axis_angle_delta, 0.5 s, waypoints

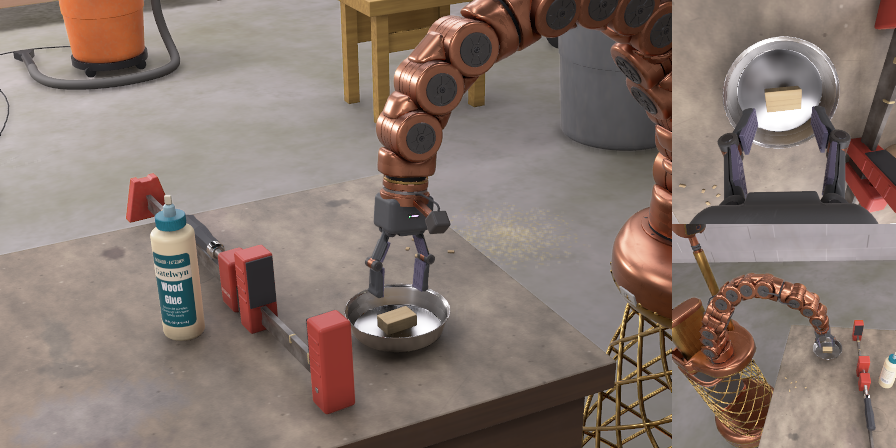R 574 296 78, 9 17 -98, 87 46 16, 62. Camera 631 1598 812, 2 -90 -44, -100 0 -4

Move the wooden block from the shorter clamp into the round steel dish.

position: -0.6 -1.1 6.5; rotation: -0.48 0.88 0.00 0.3
